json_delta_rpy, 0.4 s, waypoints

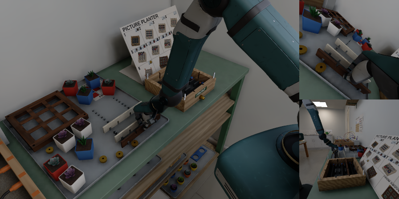R 494 263 35, -2 3 -100, 89 45 0, 0, tips 15 38 124, 16 54 126, 6 44 70. Base. Camera -133 456 730, 72 -26 -65, -34 -94 -1

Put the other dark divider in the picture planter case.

{"arm": {"position": {"x": -0.2, "y": -0.8, "z": 27.1}, "thumb": {"thumb_x": 0.7, "thumb_y": 7.4, "thumb_z": -2.3}, "index": {"index_x": 1.1, "index_y": -7.8, "index_z": -2.5}, "middle": {"middle_x": 0.0, "middle_y": 0.0, "middle_z": -4.3}}}
